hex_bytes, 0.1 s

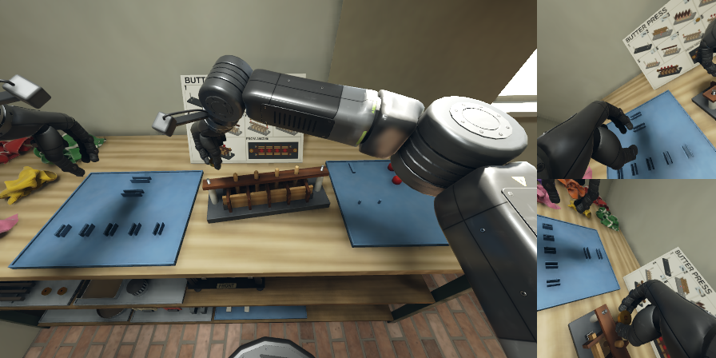R -141 316 373, 1 100 -1, -66 1 75, 19, tips 15 28 125, 24 60 126, 7 64 125, -10 41 59, -22 40 54. L -376 260 302, 0 100 0, 16 0 -99, 26, tips 15 -26 124, 24 -67 126, 7 -68 125, -10 -40 66, -21 -39 60. Base. Head 6 37. Camera 497, -1 72 70, 100 1 0

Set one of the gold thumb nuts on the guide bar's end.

82A8188B6800800800F6480080D8008008008008008008008008008007FB8017F17FB802801800800800B9F800800800800800800800800800800800800800800800800800800800800
